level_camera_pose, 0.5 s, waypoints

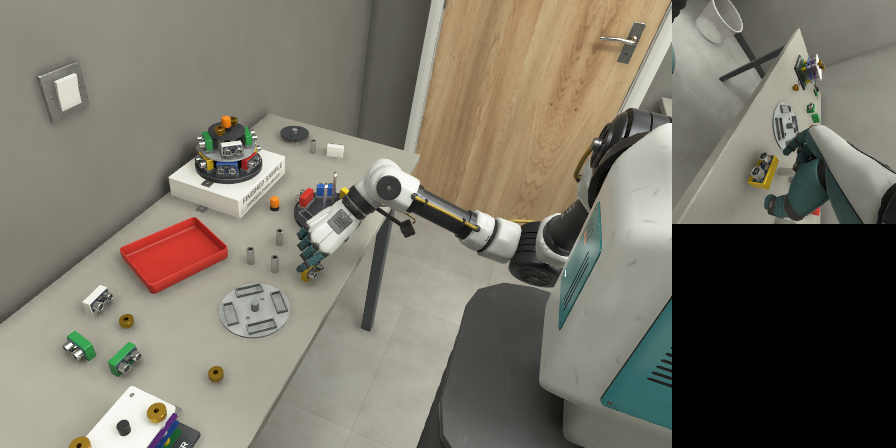R 2 684 738, -42 86 28, -55 0 -84, 41, tips 15 9 124, 15 85 126, 6 44 74, -10 40 66, -21 39 60. Base. Camera 737, 5 63 78, 100 -7 0
R501671434458586528445500416041t500500500i500500500m500500500r500500500l500500500 B500500500

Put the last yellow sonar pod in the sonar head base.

R501677435458586527445500416041t500499500i500501500l500499499
